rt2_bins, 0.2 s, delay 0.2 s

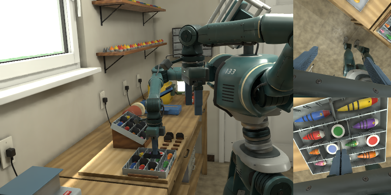R 399 -89 85, 0 0 -100, -36 -93 0, 1. L 314 274 375, 0 0 -100, 0 -100 0, 110. Base. Camera 517 1134 603, -7 -97 -22, -100 8 -5

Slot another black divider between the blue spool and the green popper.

0 128 128 124 128 128 128 255 128 128 128 128 128 128 0 128 128 128
